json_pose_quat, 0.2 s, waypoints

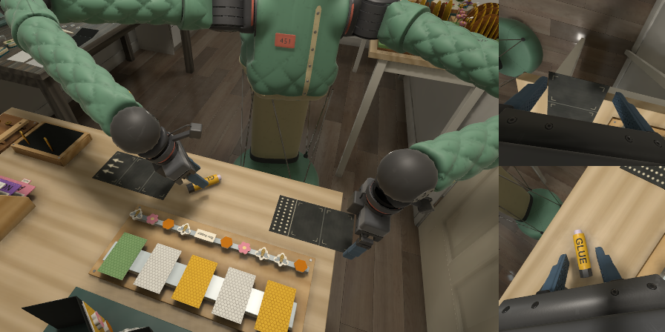R 636 -273 49, -24 44 -87, 88 47 0, 45. L 761 82 28, -9 -12 -99, 96 -29 -6, 110. Camera 1097 -152 585, -68 0 -73, -2 100 3
{"right": {"position": [0.636, -0.273, 0.049], "rotation": [0.222, -0.496, -0.829, -0.132], "gripper": 0.045}, "left": {"position": [0.761, 0.082, 0.028], "rotation": [0.020, 0.798, 0.597, -0.074], "gripper": 0.110}}

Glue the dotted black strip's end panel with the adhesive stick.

{"right": {"position": [0.635, -0.273, 0.045], "gripper": 0.040}, "left": {"position": [0.760, 0.083, 0.022]}}
